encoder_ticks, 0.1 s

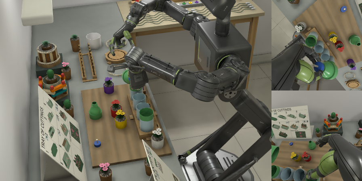R joints 104 66 -83 120 -91 60 -94, 460 -151 308, 0 68 -73, 97 -17 -16, 86, tips 15 -4 125, 24 98 126, 6 97 125, -10 40 66, -21 39 60. L joints 118 44 -102 90 133 -84 142, 468 106 318, -1 -89 -46, 17 -45 87, 23, tips 14 -27 124, 24 -64 124, 6 -66 125, -10 -43 56, -22 -42 51. Torso joints 384. Base. Camera 707 1524 1301, -14 -80 -59, -98 20 -4
3236,2801,1102,3417,1015,2726,983,86,15,-4,125,24,98,126,6,97,125,-10,40,66,-21,39,60,3395,2547,888,3073,3561,1095,3663,23,14,-27,124,24,-64,124,6,-66,125,-10,-43,56,-22,-42,51,384,0,0,2048

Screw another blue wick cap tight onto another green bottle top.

3121,2854,1123,3441,1055,2479,1017,86,15,-4,125,24,97,126,6,98,125,-10,40,65,-21,39,59,3311,2535,916,3010,3718,1098,3729,8,15,-49,117,22,-55,122,5,-54,120,-10,-43,56,-21,-41,51,384,0,0,2048
